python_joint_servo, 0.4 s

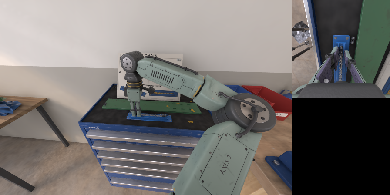R joints 53 113 -66 110 119 -103 -23, 626 57 34, 2 0 -100, 100 -5 2, 18. Torso joints 570. Base. Head 1 32. Camera 245 2 361, 84 2 -53, 2 -100 0
arm.servo_j([0.932, 1.969, -1.148, 1.916, 2.081, -1.793, -0.394])
arm.gripper.move(0.018)
torso.move(0.570)
base.move(0.000, 0.000, 0.000)
head.move(0.019, 0.565)

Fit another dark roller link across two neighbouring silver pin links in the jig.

arm.servo_j([0.885, 2.035, -1.161, 1.843, 2.122, -1.794, -0.279])
